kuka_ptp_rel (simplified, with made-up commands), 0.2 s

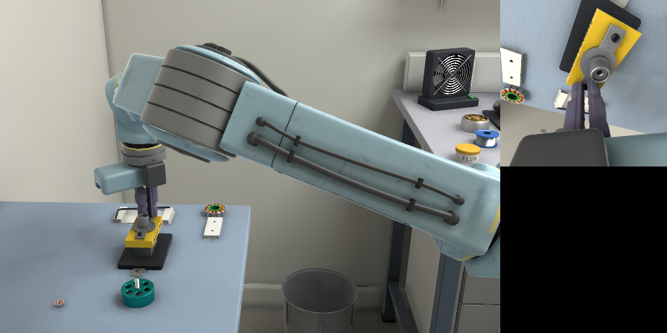R joints 4 68 -65 76 37 87 137, 576 -344 62, 0 0 -100, 80 60 0, 5. Torso joints 533. Base. Camera 360 487 502, 6 -92 -40, -100 -6 -1

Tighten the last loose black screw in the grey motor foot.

PTP_REL {A1 -0.02, A2 -0.19, A3 -0.05, A4 -0.04, A5 -0.29, A6 0.16, A7 0.01}
GRIP(20.3)
